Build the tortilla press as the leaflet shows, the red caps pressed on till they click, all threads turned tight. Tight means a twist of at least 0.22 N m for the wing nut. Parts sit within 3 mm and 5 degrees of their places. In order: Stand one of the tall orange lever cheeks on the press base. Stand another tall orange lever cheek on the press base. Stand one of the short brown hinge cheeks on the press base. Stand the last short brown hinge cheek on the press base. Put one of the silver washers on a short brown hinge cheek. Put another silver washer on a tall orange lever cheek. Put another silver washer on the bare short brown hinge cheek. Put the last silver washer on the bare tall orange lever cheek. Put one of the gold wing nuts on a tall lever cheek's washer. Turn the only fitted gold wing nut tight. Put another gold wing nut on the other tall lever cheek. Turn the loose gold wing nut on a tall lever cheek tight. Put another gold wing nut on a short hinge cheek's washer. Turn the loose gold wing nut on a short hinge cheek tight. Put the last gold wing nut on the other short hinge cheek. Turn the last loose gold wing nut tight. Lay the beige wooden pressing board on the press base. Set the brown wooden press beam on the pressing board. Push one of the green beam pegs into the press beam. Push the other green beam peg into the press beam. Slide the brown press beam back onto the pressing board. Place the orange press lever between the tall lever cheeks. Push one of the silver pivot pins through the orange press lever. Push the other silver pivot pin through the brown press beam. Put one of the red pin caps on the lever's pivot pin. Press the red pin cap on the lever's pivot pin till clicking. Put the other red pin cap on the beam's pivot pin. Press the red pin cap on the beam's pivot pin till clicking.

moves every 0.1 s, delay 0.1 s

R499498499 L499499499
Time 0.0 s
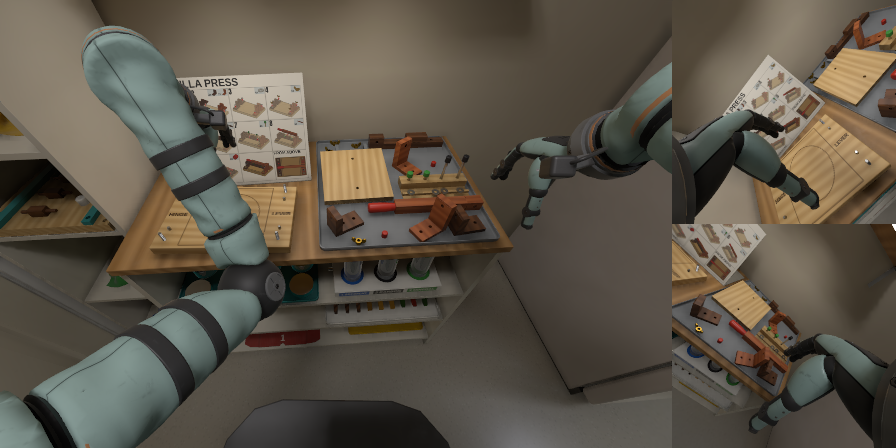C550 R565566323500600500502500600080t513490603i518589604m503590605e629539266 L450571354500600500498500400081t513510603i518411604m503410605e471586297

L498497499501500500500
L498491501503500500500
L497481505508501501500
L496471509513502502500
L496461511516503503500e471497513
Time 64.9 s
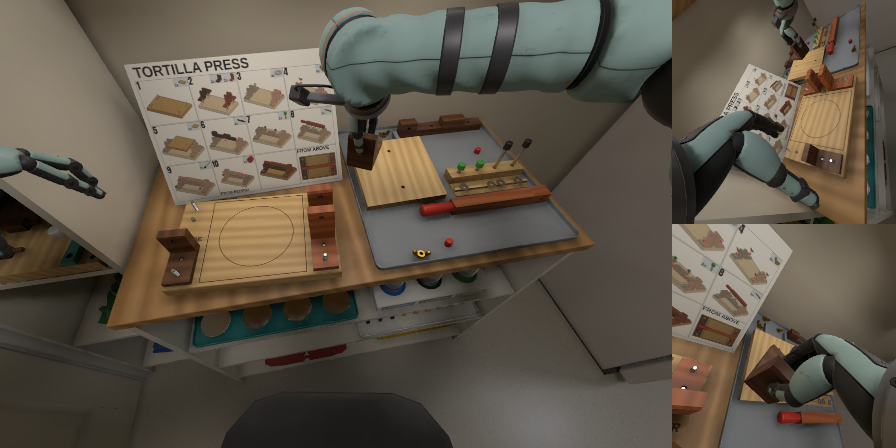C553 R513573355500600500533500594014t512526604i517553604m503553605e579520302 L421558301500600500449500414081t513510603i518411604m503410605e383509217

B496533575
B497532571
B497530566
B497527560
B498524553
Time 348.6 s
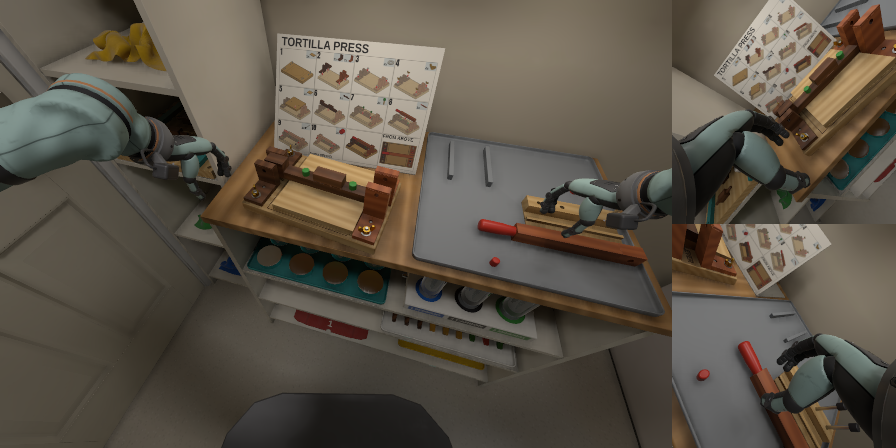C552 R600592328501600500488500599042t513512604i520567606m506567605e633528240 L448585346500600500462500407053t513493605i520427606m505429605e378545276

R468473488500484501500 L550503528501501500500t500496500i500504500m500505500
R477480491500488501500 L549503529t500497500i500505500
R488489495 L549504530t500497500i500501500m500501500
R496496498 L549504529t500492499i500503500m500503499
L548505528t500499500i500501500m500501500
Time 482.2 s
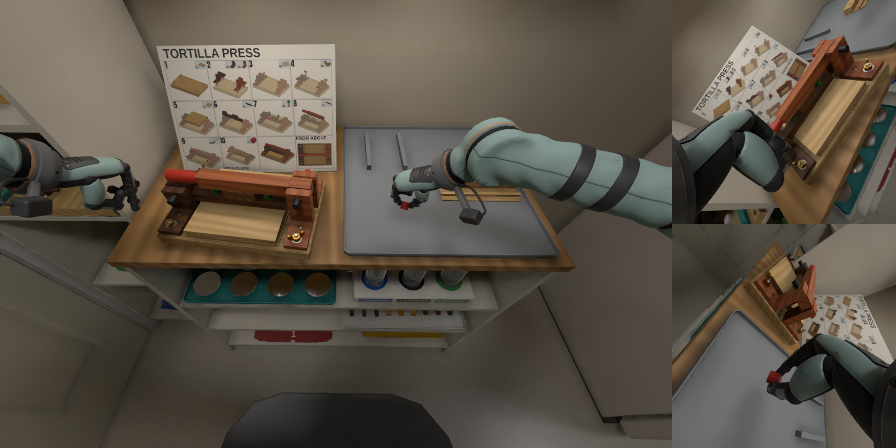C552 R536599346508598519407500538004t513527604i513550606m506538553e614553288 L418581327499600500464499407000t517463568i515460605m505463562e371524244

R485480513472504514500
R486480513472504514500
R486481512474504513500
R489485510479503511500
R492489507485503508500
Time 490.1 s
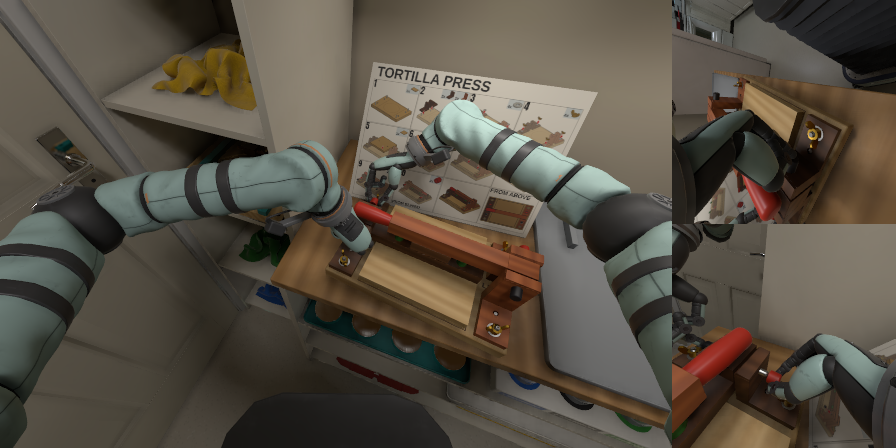C552 R523605352475585453412500547004t513527604i513550606m506538553e592565300 L509604324503586551422470555000t517463568i515460605m505463562e420566306

hold
R499499498500499500500
R498499497 Li500501500
R498498496 Li499500500
R498498495 Li500501500
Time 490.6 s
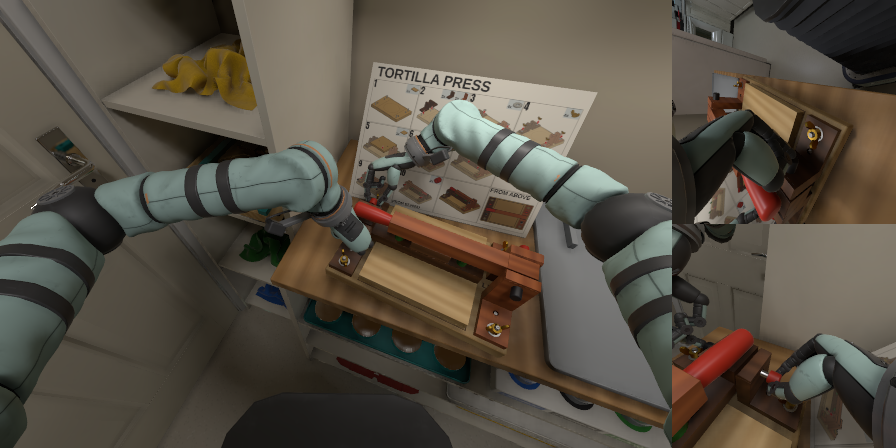C552 R522605351475585453411500546004t513527604i513550606m506538553e592565300 L509604324503586550422470555000t517463568i515460604m505463562e420566306

R498499495 Li499499500
R498499496
R499499497 Li499498501
hold
Li499497501
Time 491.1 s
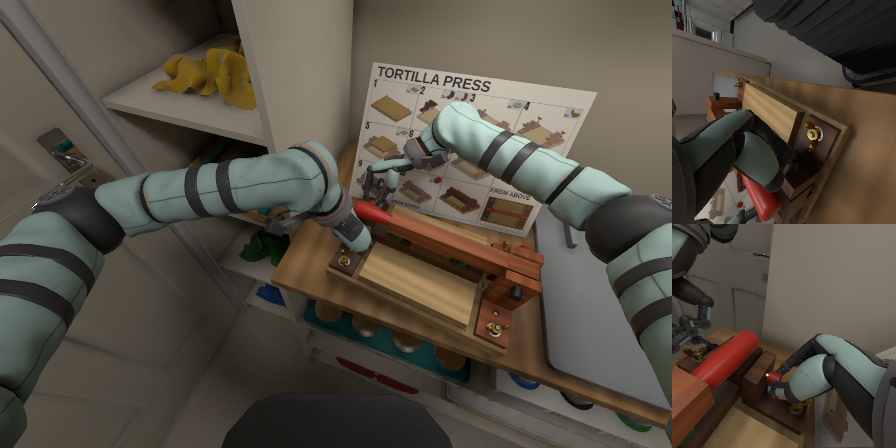C552 R521605350475585453412500547004t513527604i513550606m506538553e593565300 L509604324503586550422470555000t517463568i515461604m505463562e420566306

hold
Rt502515495i503484494
R499498498500502500500t503526488i505474486m500500501
R499498496500504500500t505538478i508464475 L501499501
R499499495500504500500i508464475 L501499502
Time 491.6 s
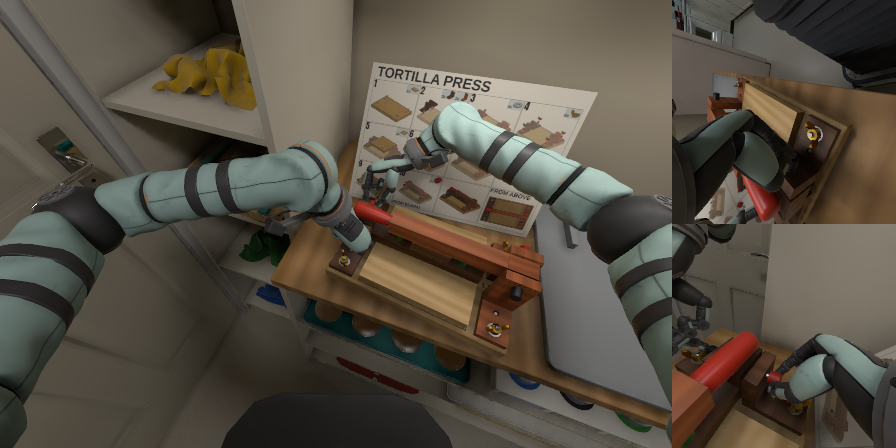C552 R521605350474585454413500548003t512528604i514550605m506538553e593565300 L509604324503586550422471555000t517463568i514460605m505463562e420566306

R499499495500505500500t507538477i508463475m500500499 L502498503
R499499495500505500500 L502498504
R499499495500505501500t511537478
R499499496500505501500 L502499504
R499500496500504500500e505497498 Li499497501
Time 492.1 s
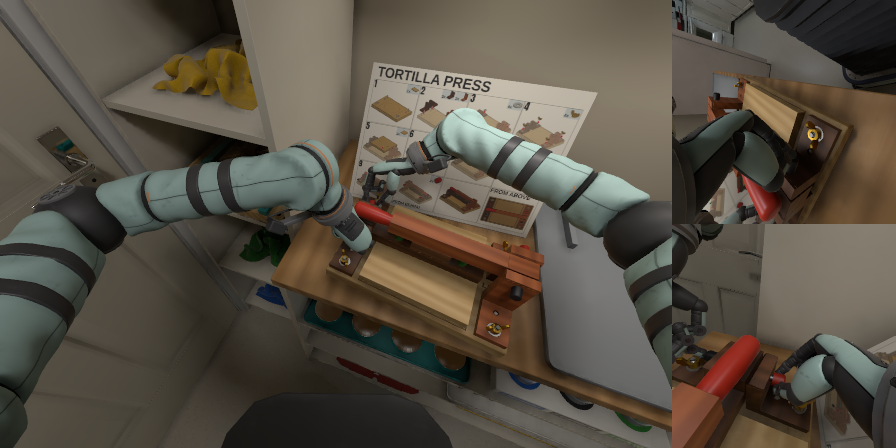C552 R521604349470585457418500557001t506530603i514549605m506538553e598565298 L509604324503587550422471555000t517463568i515460604m505463562e421566306

R499500496499503500500t515536478
hold
hold
R498500496500494500500 L501498505i499496501
R497500495500490500500
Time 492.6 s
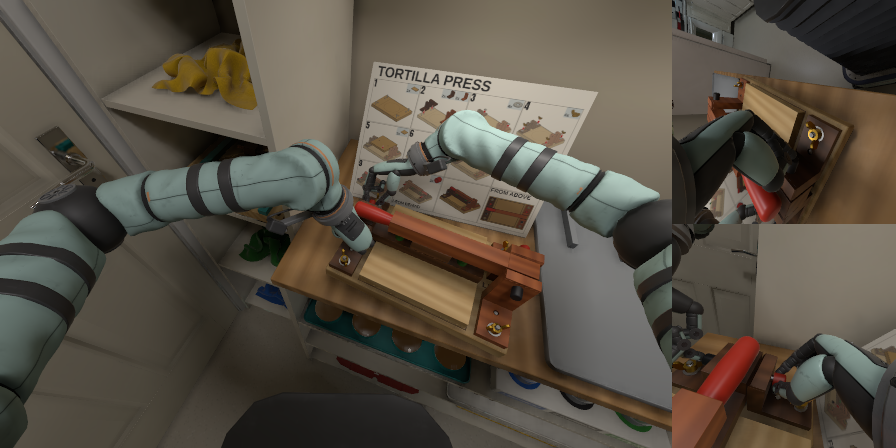C552 R521604348468585457420500559001t508530603i514550605m506538553e599564297 L509604324503587550422471555000t517463568i515461604m505463562e421566306

R496499494500488500500 L502499505
R496499494500488500500 L502499505i498495501
Rt514535478i509464475
R497500494500497500500t510536479i509463475
hold
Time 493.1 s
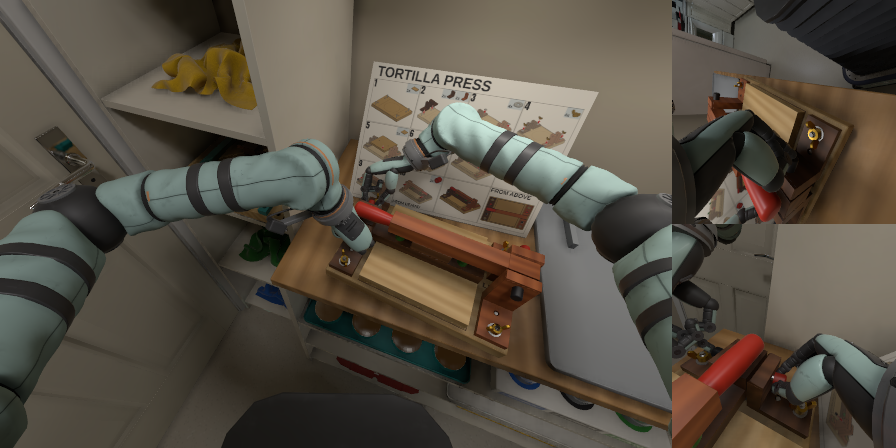C552 R521604348476585453411500546001t509530603i513550605m506538553e594564299 L509604324503587550422471556000t517463568i515461604m505463562e421566306

hold
R498500496 L501498504i497494502
R499500497 L500498502
R500500498499500501500 L500499501
R500500500 L500499501i498497501
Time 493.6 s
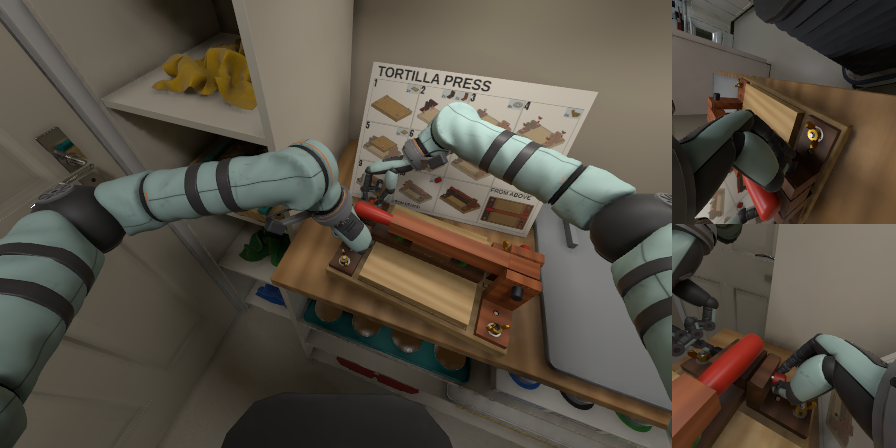C552 R520604348476585453411500546001t509530603i513550605m506538553e594564300 L509603324503587550422471555000t517463568i514458605m505463562e420566306

Li498496501
Li498497501
Li498499500
hold
Li498498500
Li498499500
hold
Rt504522490i504477489 Li499500500
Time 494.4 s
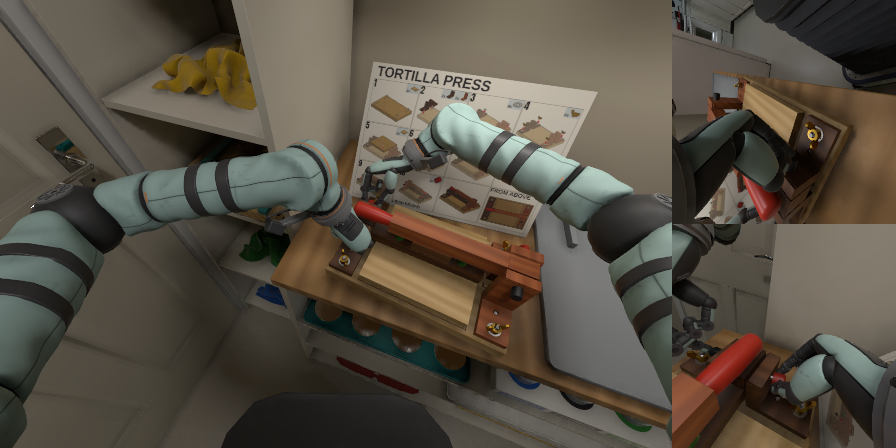C552 R520605348475584452411500546001t509530603i513549605m506538553e593565300 L509603324503586550422471555000t517463568i514457605m505463562e420566306

Rt500502499i500498499
Rt500499500i499501500
Rt500499500i499501500 Li499500500
Rt501499500i500501500 Li499501500
Rt501498500i500502500
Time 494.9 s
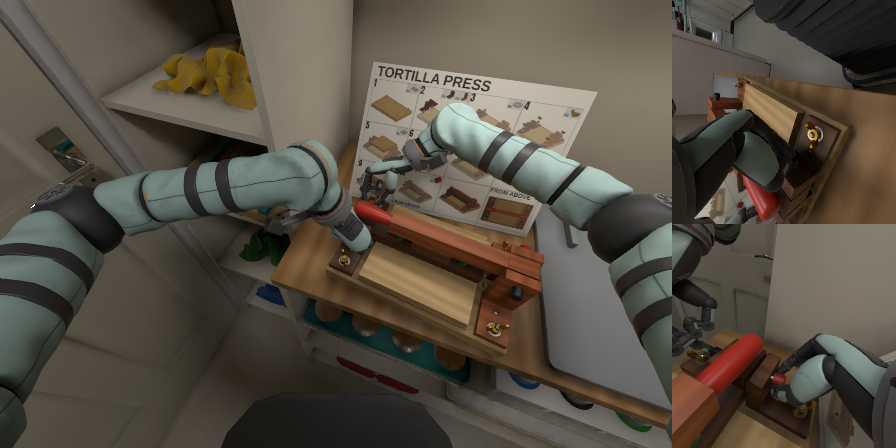C552 R520605348475584452411500546005t508527604i513552606m506538553e593565300 L509603324503586550422471555000t517463568i514458605m505463562e420566306

Rt502492500i500508499m500500502
Rt504490500i500509499m500499506 L500499500i499502499
Rt503494501i500506500m500499504
R501498499m500500505
R502495501m500500505 Li499499500
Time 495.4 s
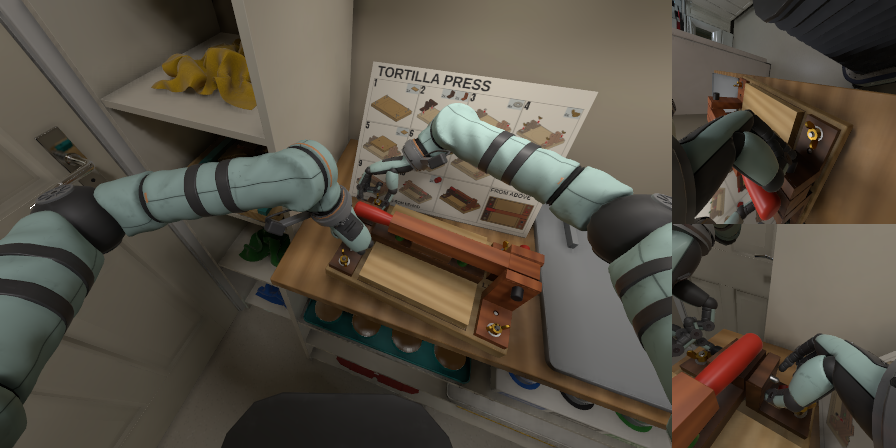C552 R520605348475584452411500546018t512518604i513560605m506537557e593565300 L509604324503586550422470555000t517463568i515461604m505463562e420566306

R503487505t501501500i500499500
R504479507 Li499500500
R504472507
R503470505 Li499498500
R501474502
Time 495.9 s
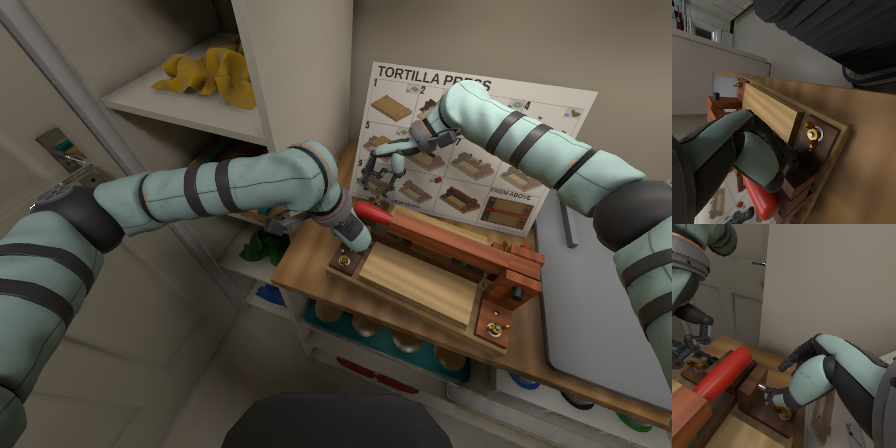C552 R522595352475584452411500546017t513519604i513560605m506537562e593560301 L509603324503586550422470555000t517463568i515461604m505463562e420566306

R499482499 Li499498501
R499492498
R500497499
Li499497501
Li499498501
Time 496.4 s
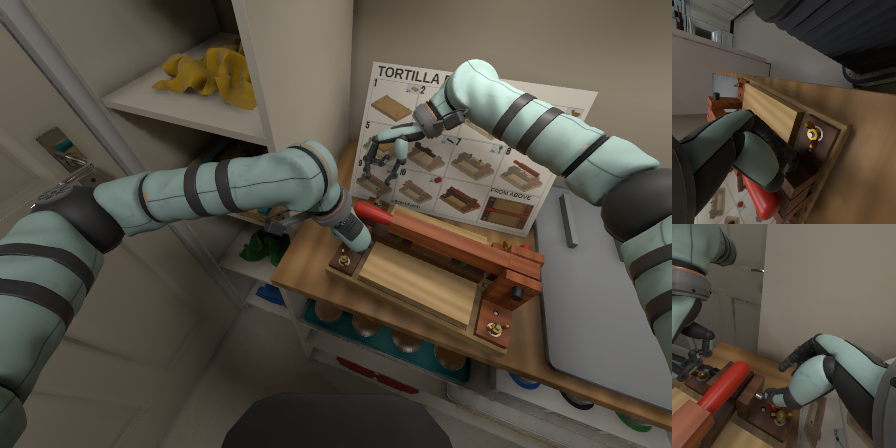C552 R523589352475584452411500546017t513519604i513560605m506537562e593557302 L509603324503586551422470555000t517463568i515460604m505463562e420566306

Rt501501500i500501500
Rt517509500i500510501m499500509
Rt537525491i502533495m498514532
Rt542541478i505549485m497554542
Rt526551465i507543481m499583520 Li499499500
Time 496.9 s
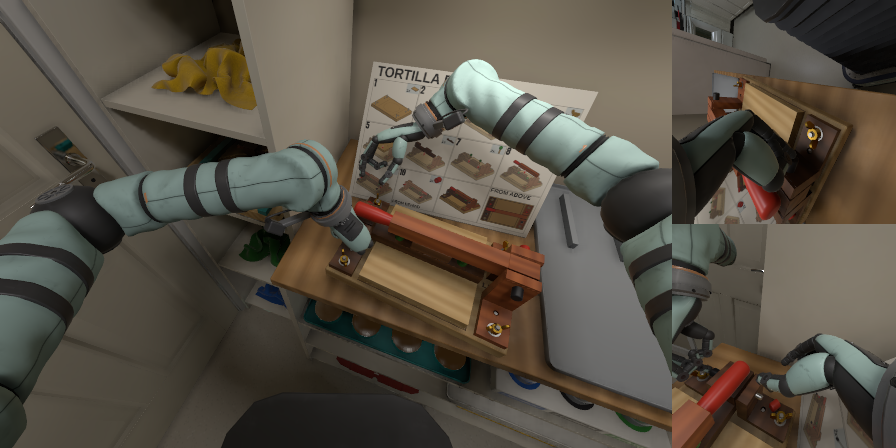C552 R523589352475584452411500546016t539532602i514581604m504541584e593557302 L509603324503586551422470555000t517463568i514460605m505463562e420566306

Rt502547464i508528482m500578491
Rt490531475i505513489m501544479 Li499498500
Rt491513490i502503498m501509493 Li498497501
Rt495499503i497487511m500489508 Li498496501
Rt495486510i492461522m499454517 Li498496501
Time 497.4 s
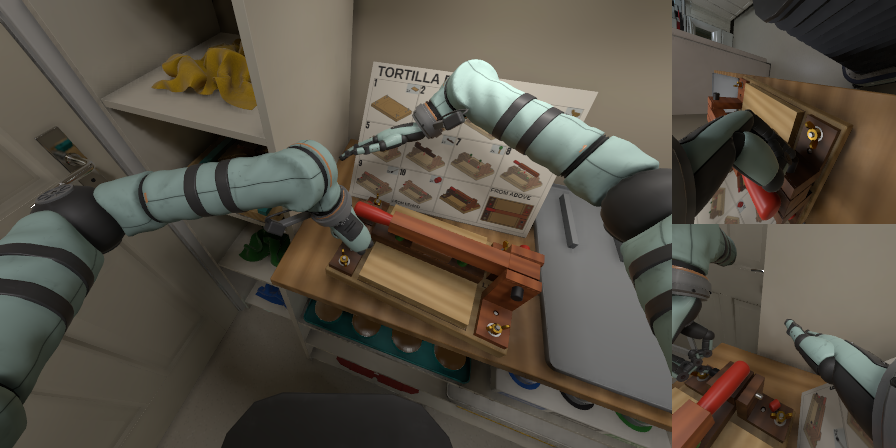C552 R523589352475584452411500546023t551585563i522617586m504624590e593557302 L509603324503586551422470555000t517463568i514459605m505463562e420566306

Rt487474512i493438520m500423495 Li499498500
Rt478465505i497439509m502429467 Li498496501
Rt474467496i500461500m503458460 Li499501500
Rt482477493i500483497
Rt490487496i500496499
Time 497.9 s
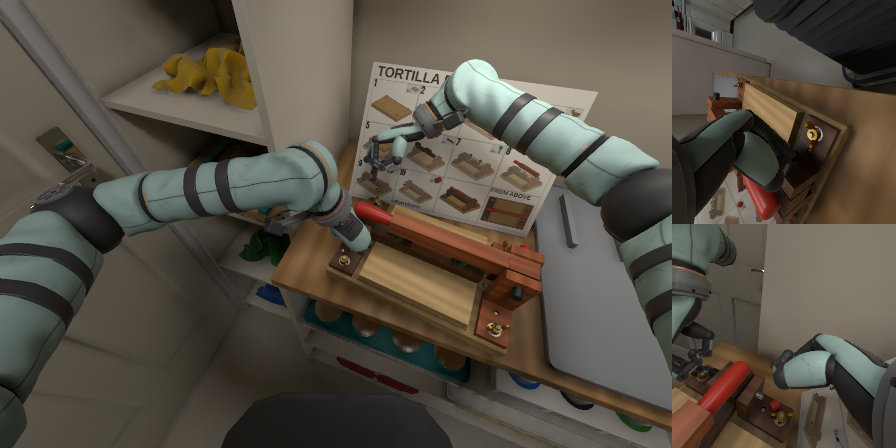C552 R523589352475584452411500546000t526547572i514545606m505538569e593557302 L509603324503586551422470555000t517463568i514459605m505463562e420566306

Ri500497499m500499495
R500499499t498498498m500500497 Li500501499
R503505502502502500500t499499499
R506513505504505500500t499499499 Li499500499
R509521506505508500500t498499498 Li499497500
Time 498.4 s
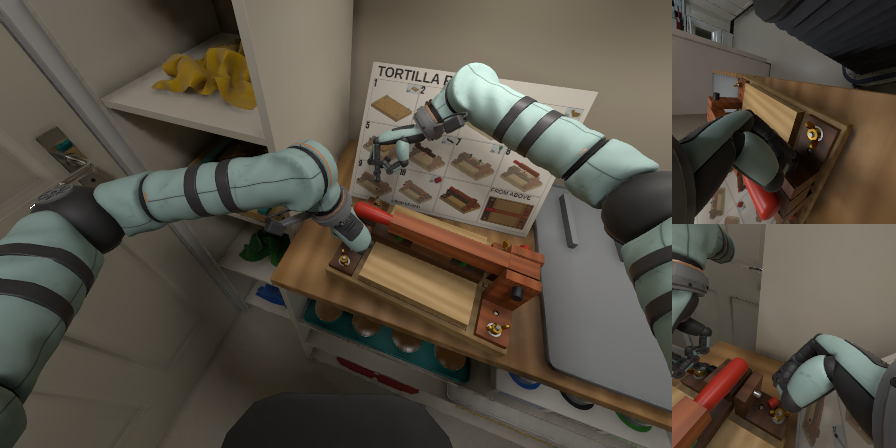C552 R523591353474585455412499548000t520538569i514540605m505536563e593557301 L509603324503586551422470555000t517463568i515460604m505463562e420566306

R510526506506509500500e511513491 Li500502499
R505523500505507501500e509511492 Li500503499
R499517493 Li500505499
R497509493501501500500 Li499501500
R498502497 Li500502499
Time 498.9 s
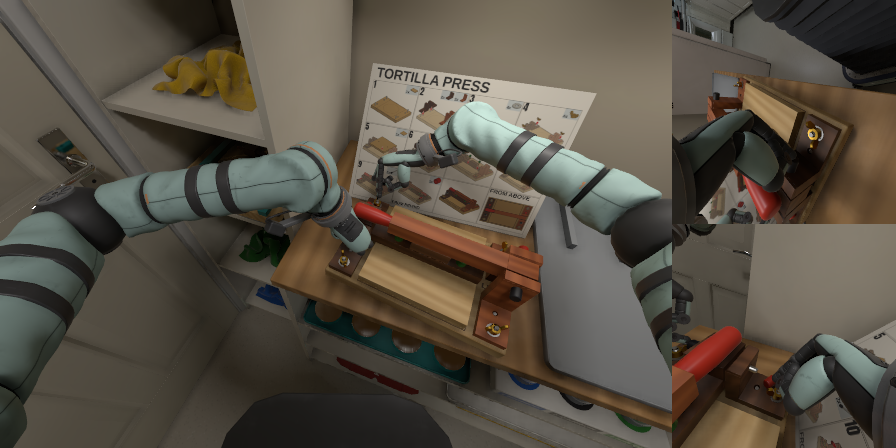C552 R525604354469588464418494557000t518537567i514540605m505537563e598564297 L509604324503586551422470555000t517463568i515462603m505463562e420566306

Li501504498
hold
hold
Li499498501
Li499495503
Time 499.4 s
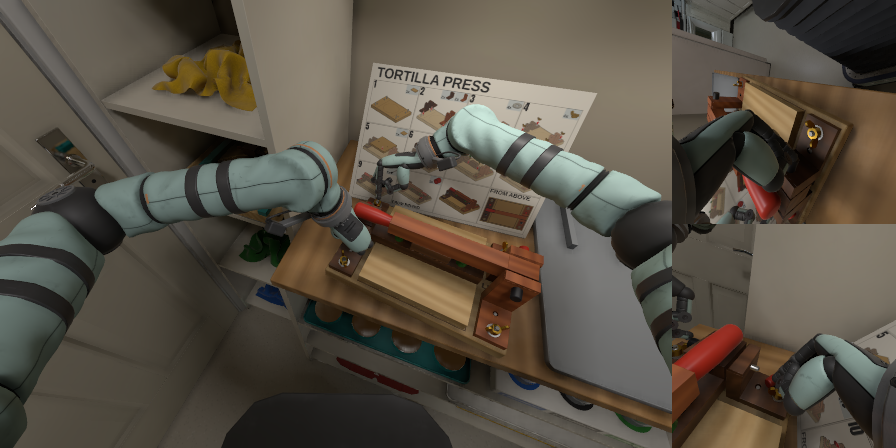C552 R525604354469588464418494557000t518537567i514540605m505537563e599564297 L509604324503586551422470555000t517463568i516466601m505463562e420566306

hold
Li499496502
R499495499502502498500 L500499500i499497501
R498488498504505496500 Li499497501
R496487498508510492500
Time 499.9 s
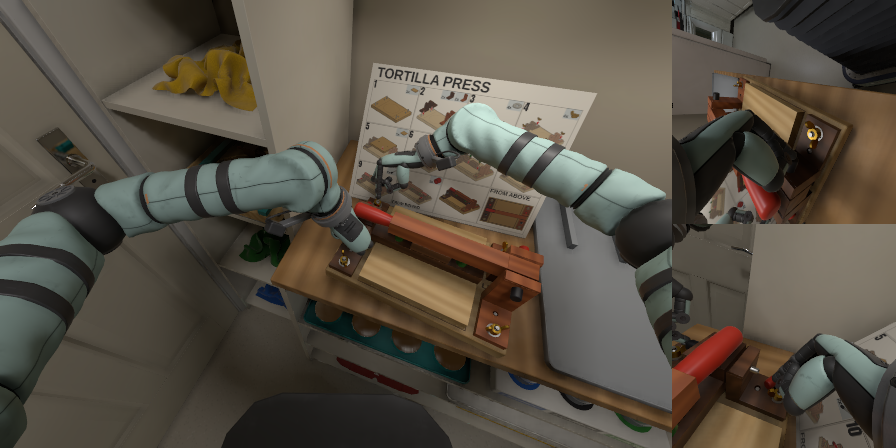C552 R525603354470589467419495559000t518537567i514540605m505537563e600563297 L509604324503586550422470555000t517463568i515462604m505463562e420566306

R494492498512516486500 Li499496501
R493496498513518483500
R492496498513518483500
R492497499511516485500 Li499496501
R493497499508513488500
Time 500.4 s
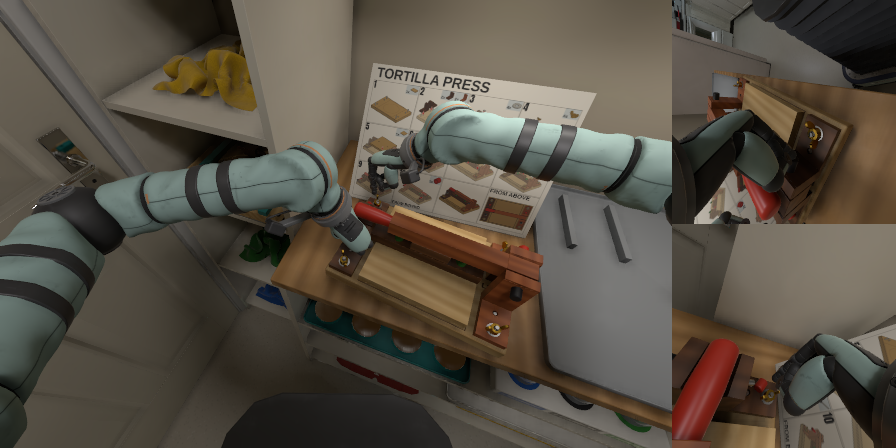C552 R522600354490599494440499580000t518537567i514540605m505537563e602549297 L509604324503586551422470555000t517463568i515461604m505463562e420566306

R496497500505509492500 Li499495501
hold
hold
Li499495502
Li499494502
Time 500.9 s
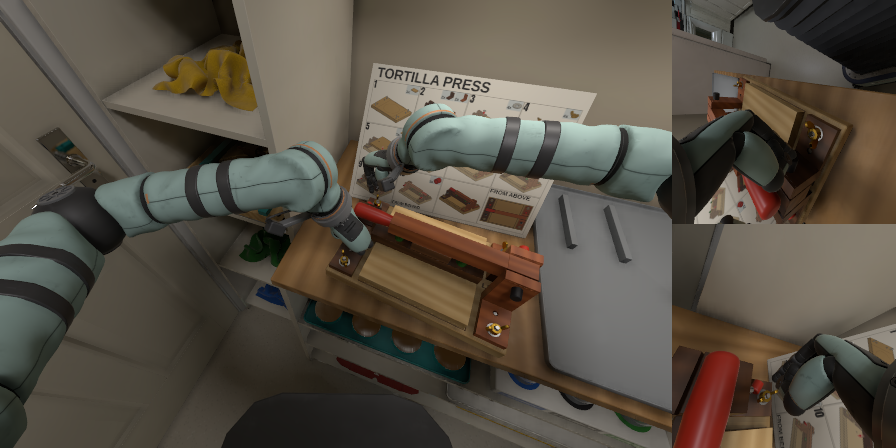C552 R521600355500600500448500586000t518537567i514540605m505537563e598545300 L509604324503586550422470555000t517463568i515461604m505463562e420566306

Li499495501
Rt500500508i499508502 Li499496501
Rt498492526i498525504
Rt496471536i498539501 Li500498501
Rt496456527i500539497 Li500499500
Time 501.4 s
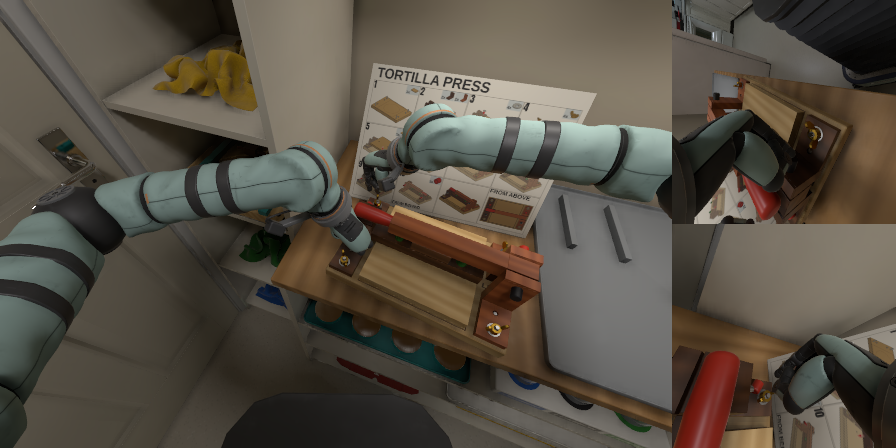C552 R521600355500600500448500586000t517535584i513556608m505537563e598546300 L509604324503586550422470555000t517463568i514458605m505463562e420566306

Rt497461512i500526496 Li500501500
Rt499476500 Li499498501
Li499500500
Rt500496499 Li499499500
Rt499505501i500494501
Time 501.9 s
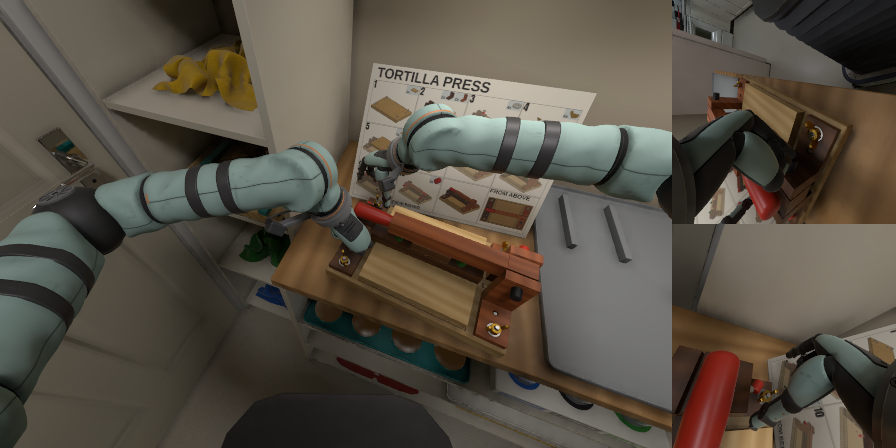C552 R521600355500600500448500586059t513491603i513588604m505537563e598546300 L509604324503586550422470555000t517463568i514459605m505463562e420566306

Rt499512501i500488501 Li499498501
Rt500515501i500485501 Li499497501
Rt500512500i500487500 Li499498501
Rt500510500i500488500
Rt500512500i500488500
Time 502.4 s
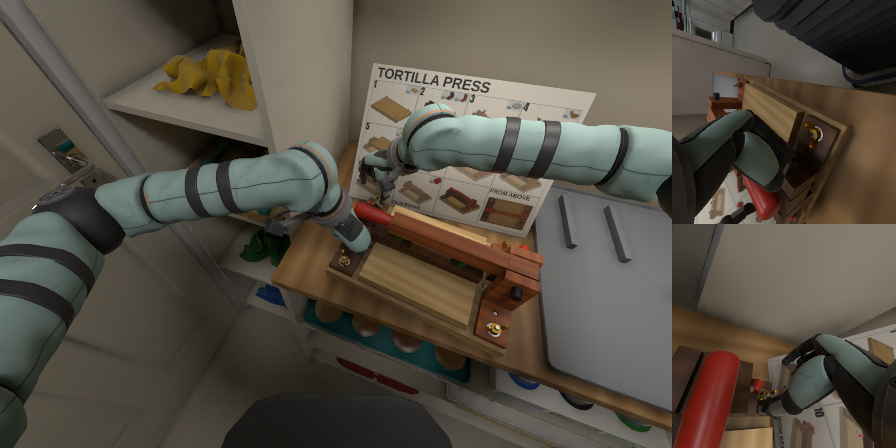C552 R521600355500600500448500586036t513506605i513571605m505537563e598546300 L509604324503586550422470555000t517463568i514459605m505463562e420566306

Rt500512500i500488500 Li500499500
Rt500510500i500495500
Rt500507500i500495500 Li499498501
Rt500506498i501489498m500500499 Li499496501
Rt500501500i500498500
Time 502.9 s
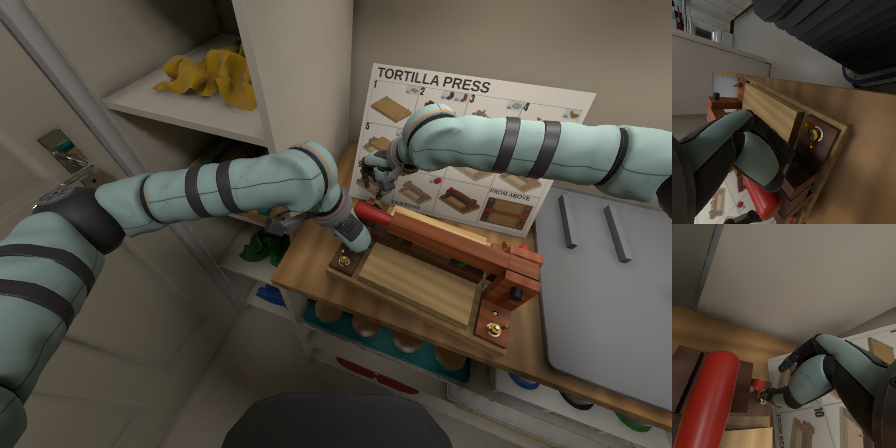C552 R521600355500600500448500586015t513520605i513559605m505536563e598546300 L509604324503586550422470555000t517463568i514459605m505463562e420566306

Rt501507499i501494499 Li499498501
Rt500500501i500504501 Li500501500
Rm500500501 Li500502499
Li500500499
hold
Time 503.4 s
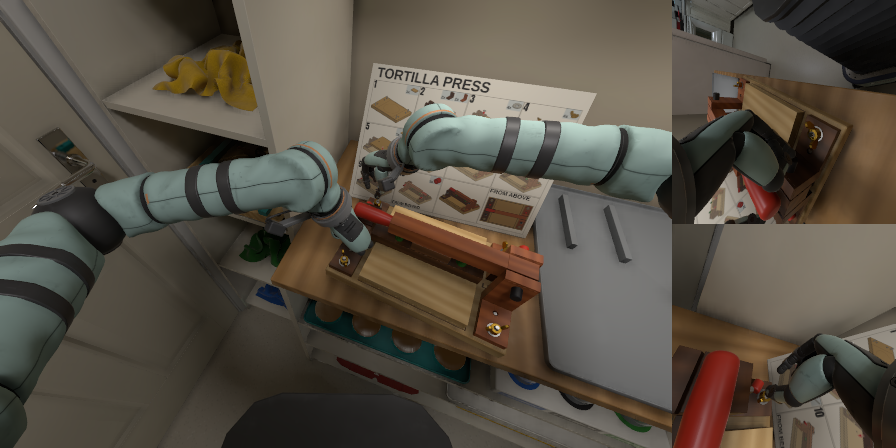C552 R521600355500600500448500586011t513523605i513556605m505536562e598546300 L509604324503586550422470555000t517463568i514459605m505463562e420566306

Li500501500
hold
R500503499 Li500502500
R500510499 Li500499500
R500514499 Li500501499
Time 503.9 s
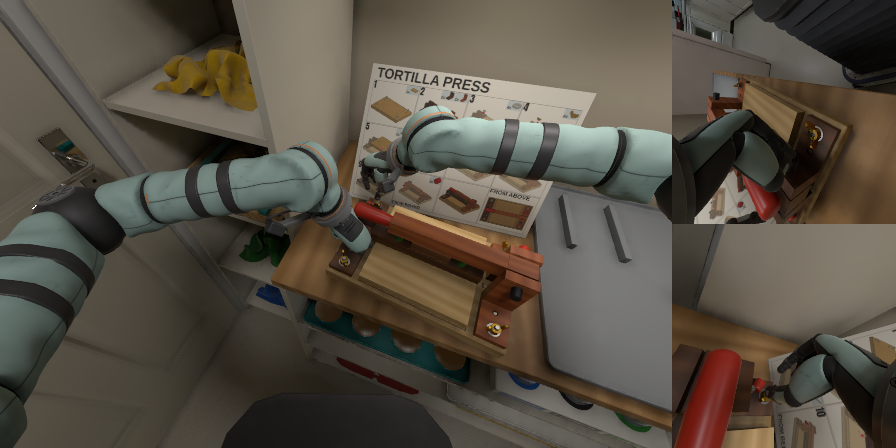C552 R521601355500600500448500586012t513522605i513557605m505536563e598546300 L509604324503586550422470555000t517463568i514460604m505463562e420566306

R500514499
R500509499 Li500503499
R500503499 Li500499500
Li501504498
Li500502499
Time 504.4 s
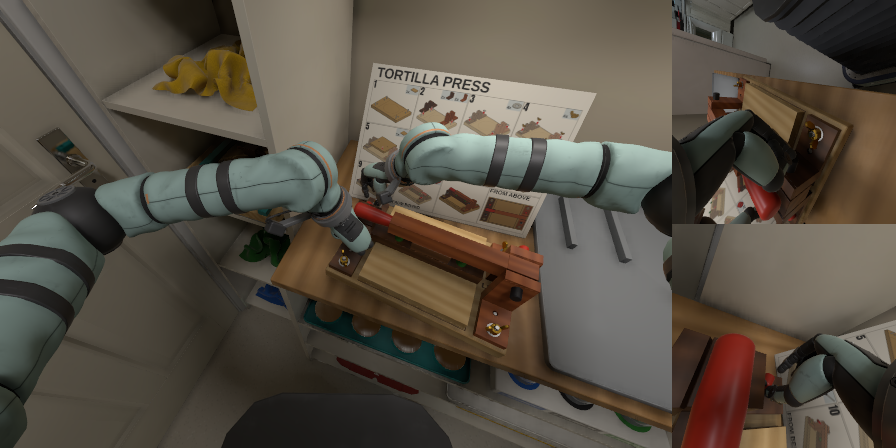C552 R521607354500600500448500586012t513522605i513557605m505536563e598550300 L509604324503586550422470555000t517463568i515461604m505463562e420566306

Li501505498
R499502499 Li500502500
R499507500 Li501505498
R499509500
R499509499 Li501504498
R500506499 Li499496502
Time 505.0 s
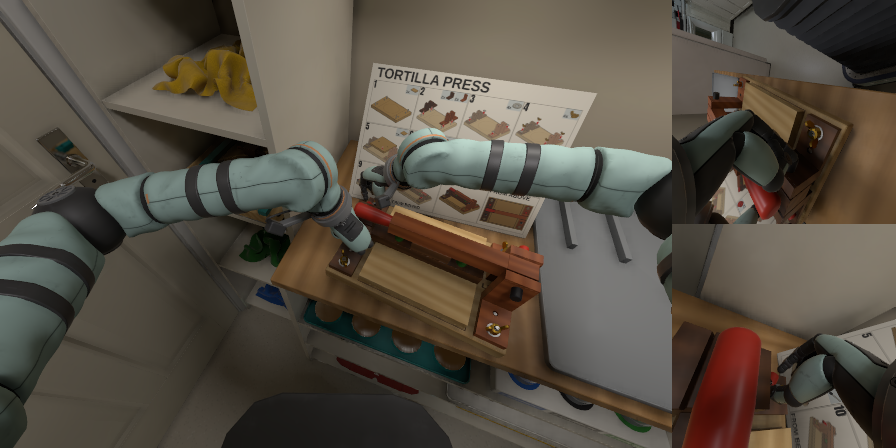C552 R521610355500600500448500586012t513522605i513557605m505536563e597552300 L509604325503586551422470555000t517463568i516467601m505463562e420566306

Li498493504
Li499493503
Li499497502
Rt500502500i500499500 Li499498501
Rt500506500i500495500
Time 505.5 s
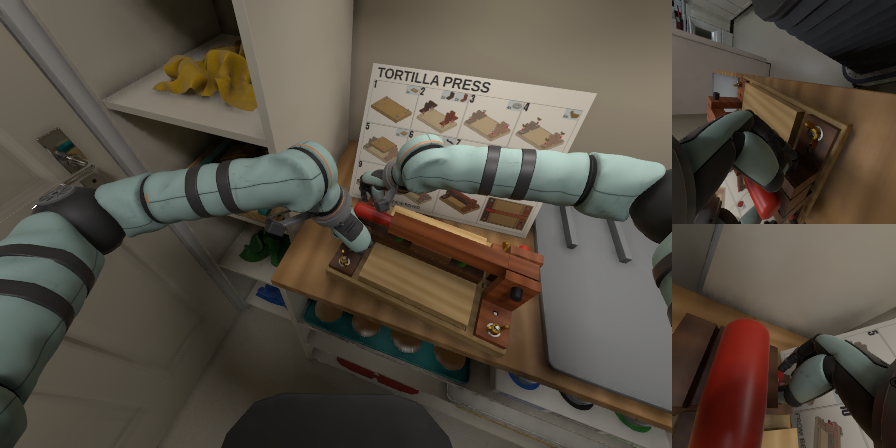C552 R521612355500600500448500586012t513522605i513557605m505536563e597553300 L509604325503586551422470555000t517463568i515462604m505463562e420566306

Rt500506500 Li499498501
Rt500506500i500494500 Li499496501
Rt500505500i500494500 Li499495502
Rt500502499i500498499
Rt501507497i501493497m500500498
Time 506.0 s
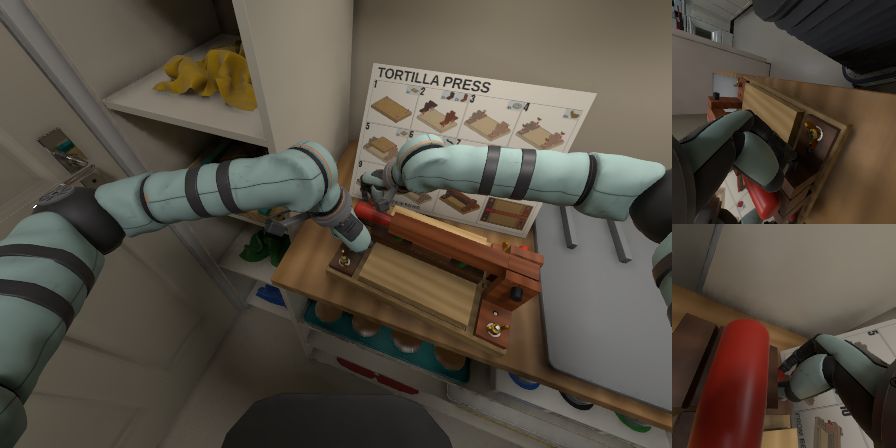C552 R521612355500600500448500586004t513528605i513552606m505536563e597553300 L509604324503586551422470555000t517463568i515462604m505463562e420566306

Rt501511496i502489496m500500497 Li499495501
Rt501513496i502488496
Rm500500497
Rm500500497 Li499495502
Rt501512496
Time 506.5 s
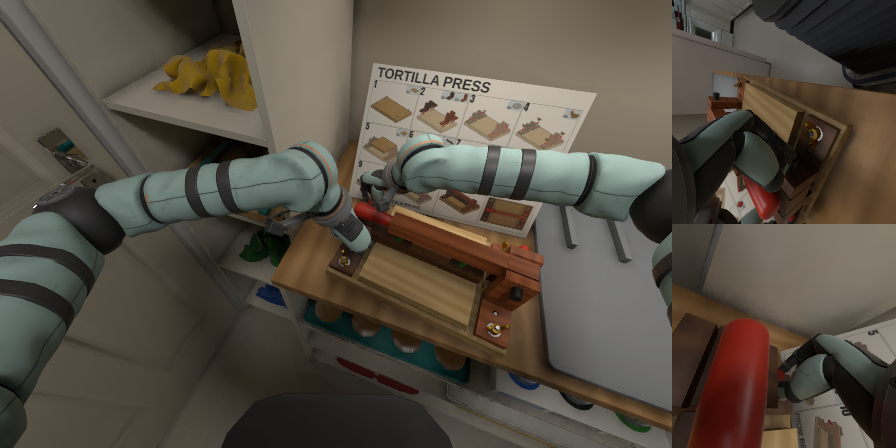C552 R521612355500600500448500586002t513529604i513551605m506537560e597553300 L509604324503586550422470555000t517463568i515461604m505463562e420566306

Rm500500497
Li499497501
R500498499 Li499495501
R500489499500499500500m500500498 Li499496501
R501477499500498500500 Li499498501
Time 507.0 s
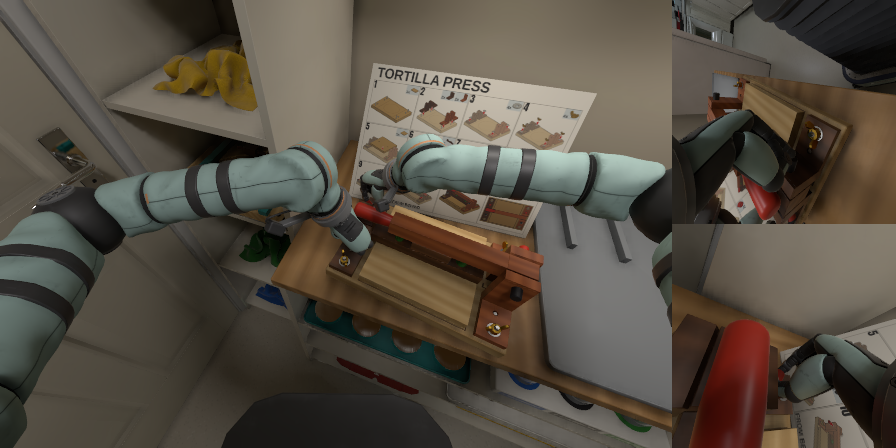C552 R521611355500600500448500586002t513529604i513551605m506537556e597553300 L509604324503586550422470555000t517463568i514458605m505463562e420566306

R505478496500489500500 Li499497501
R509486492500477500500m500501498 Li499498501
R511493492500471500500
R512497492500470500500
R512498491499469500500 Li499498501
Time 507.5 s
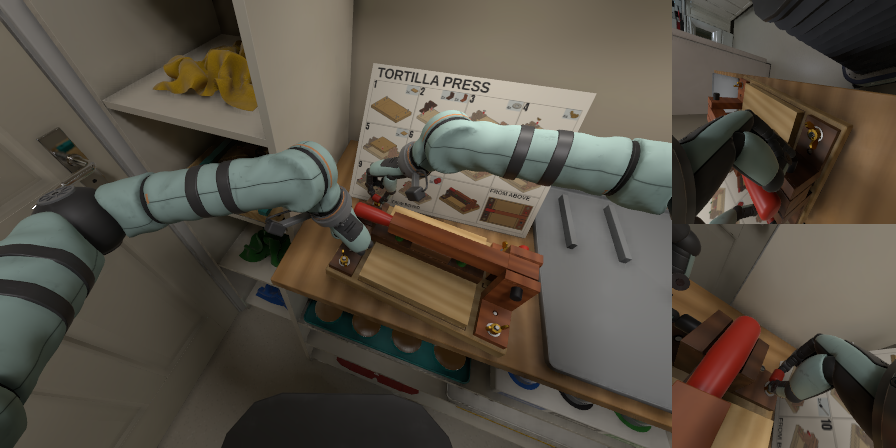C552 R525604352500600500422500562002t513529604i513551605m506538553e602549297 L509604324503586550422470555000t517463568i514458605m505463562e420566306

R511498491500469500500
R511499492500469500500 Li500499500
R511498491500469500500
R511498491500469500500
R511498491500469500500 Li499499500
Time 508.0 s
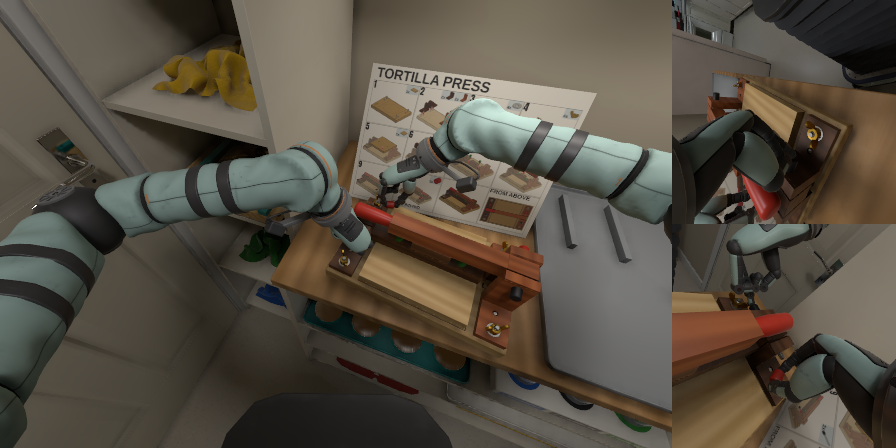C552 R531603347500600500400500508002t513529604i513551605m506538553e605554295 L509604324503586550422470555000t517463568i515460605m505463562e420566306

R511498491499470500500
R510499491499471499500
R508506493500477499500
R505513496500485500500
R502510497500493500500
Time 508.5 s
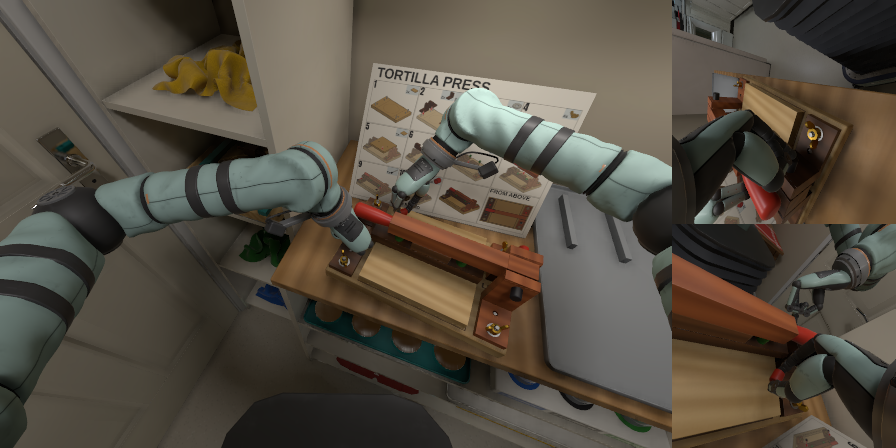C552 R537605344499600500409499458002t513529604i513551605m506538553e600557298 L509604324503586550422470555000t517463568i515461604m505463562e420566306

R500503498
hold
Li499497501
R500499499
R500502499 Li499496501
R500504500
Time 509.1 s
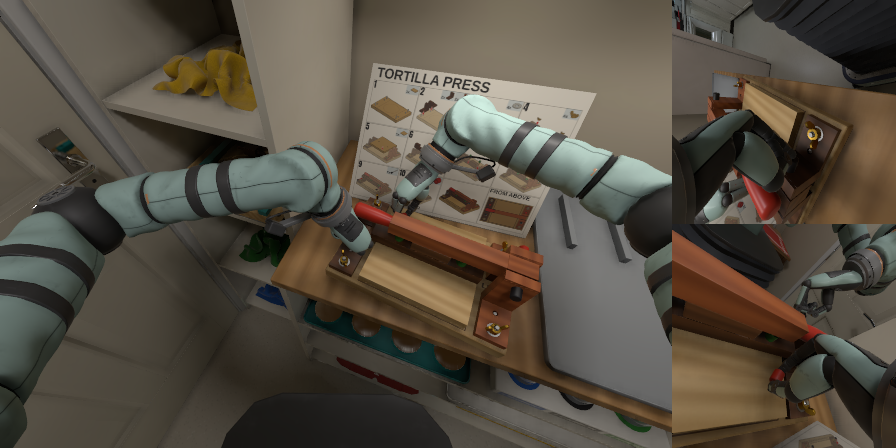C552 R537608343500600500411500455002t513529604i513551605m506538553e599559298 L509604324503586550422470555000t517463568i514460605m505463562e420566306

R500504500
R500503499 Li499496501
Li499495501
Rt501510497i501491497
R500499499t500504499i500496499
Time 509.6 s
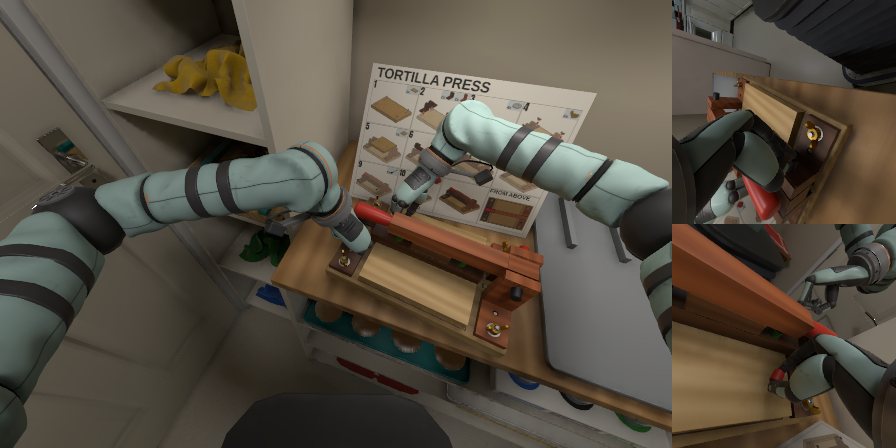C552 R537610343500600500411500455002t513529604i513551605m506538553e599560298 L509604324503586550422470555000t517463568i514460604m505463562e420566306

Rt500499500i500501500
Rt500499500 Li499494502
Rt500498500i500502500
Rt500498500i500502500 Li499495501
Rt500495500i500505500
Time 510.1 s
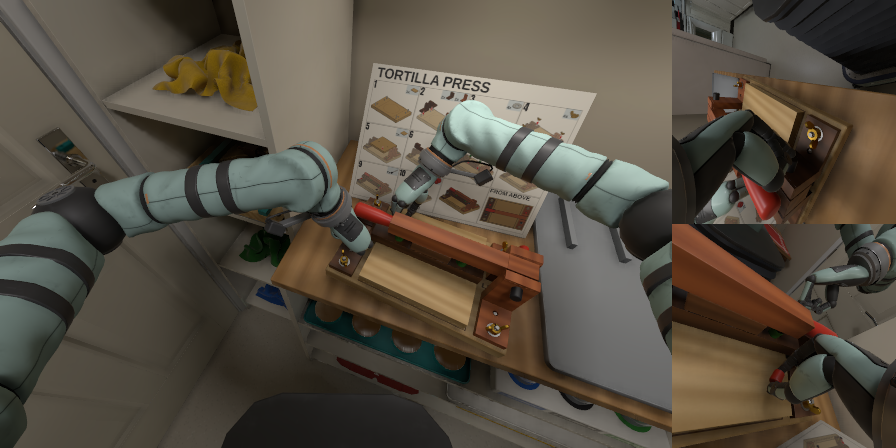C552 R537610343500600500411500455006t513527605i513553605m506538553e599560298 L509604324503586550422470555000t517463568i514458605m505463562e420566306

Rt500493500i500506500m500500503 Li499498500
Rm500500505 Li499497501
Li499496501
Rm500500505 Li499497501
Rm500499504 Li499498500
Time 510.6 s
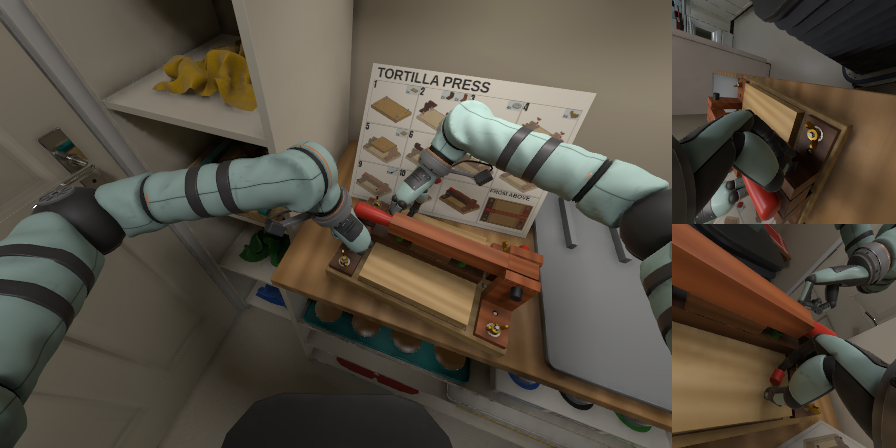C552 R537610343500600500411500455016t512520605i513559605m506538557e599560298 L509604324503586550422470555000t517463568i514458605m505463562e420566306

Rm500499504
hold
Li499500500
hold
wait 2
R498487498499503499500
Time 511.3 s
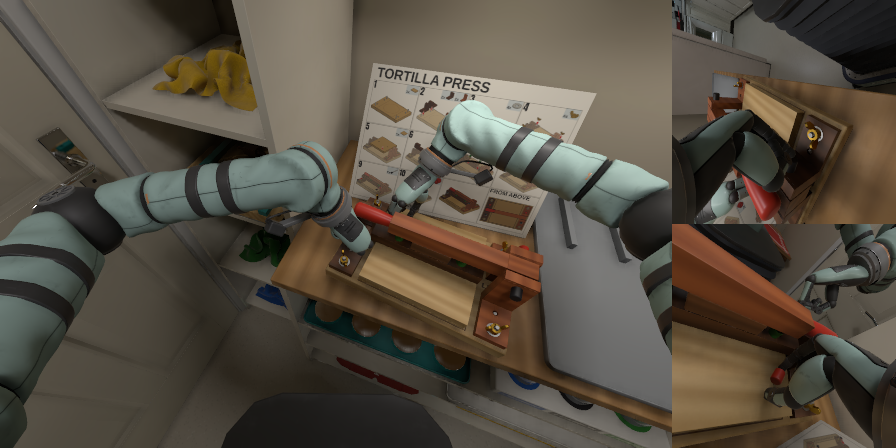C552 R537610343500600500411500455016t512520605i513559605m506537562e599560298 L509604324503586550422470555000t517463568i514458605m505463562e420566306

R497478498497508499500 Li500501500
R498484499494517498500
R500494500491526497500
R501499501490530498500 Li500502499
R501500501490530499500
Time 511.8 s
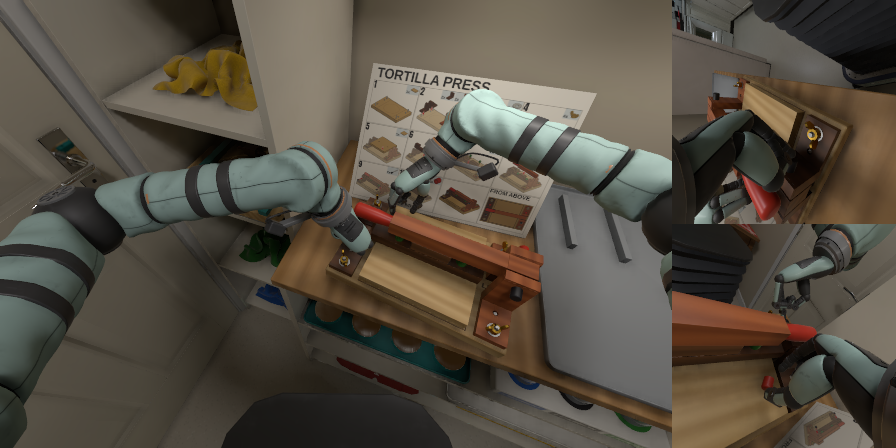C552 R537604343502599489401500485016t512520605i513559605m506537562e602556297 L509604324503586550422470555000t517463568i514459605m505463562e420566306

R502500501490530501500e511494494
R502499501490530502500 Li500499500
R502499500490529503500 Li500501500
R502500500490529504500 Li499498501
R502500500491530505500
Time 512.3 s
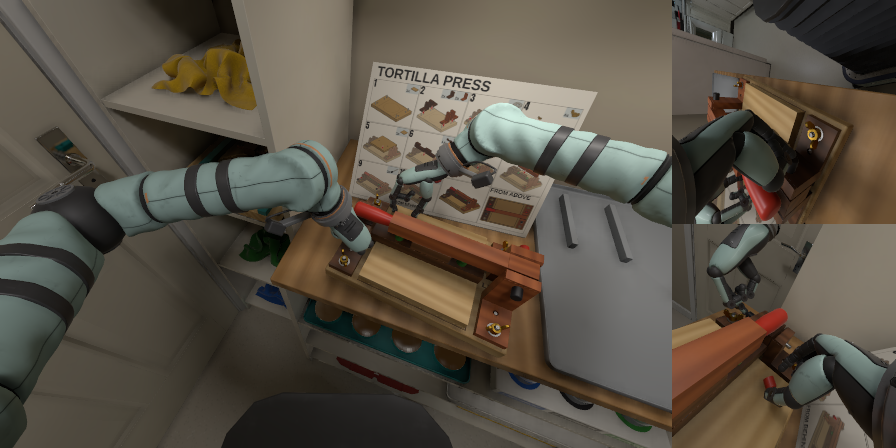C552 R537604343487595472409500541016t512520605i513559605m506537562e609553292 L509604324503586550422471555000t517463568i515460604m505463562e420566306

R503500499492530506500 Li500501500
R503500499492529507500
R503500499493528508500
R502500499495524507500
R501500498497518505500e505490494
